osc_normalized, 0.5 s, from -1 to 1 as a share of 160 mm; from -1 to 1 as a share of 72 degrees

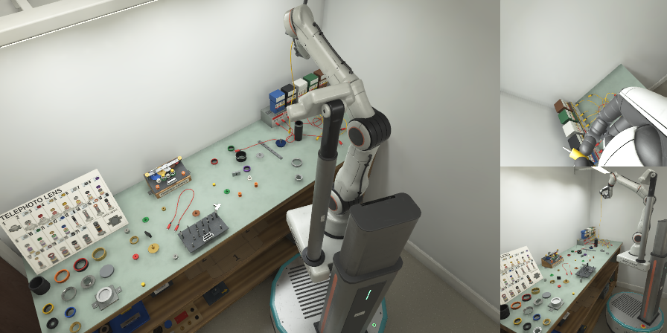R 589 14 1502, 91 18 -38, -9 -81 -58, 0, tips 25 53 155, 26 79 156, 9 64 89, -14 62 79, -31 60 72. Base. Camera -638 484 2110, 68 -13 -72, -26 -96 -7

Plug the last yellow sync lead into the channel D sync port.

[0.002, -0.002, -0.004, 0.000, 0.000, 0.000, 1.00, 0.000, 0.000, 0.000, 0.000, 0.000, 0.000, 0.000, 0.000, 0.000, 0.000, 0.000, 0.000, 0.000, 0.000, 0.000, 0.341, -0.877, -0.007]
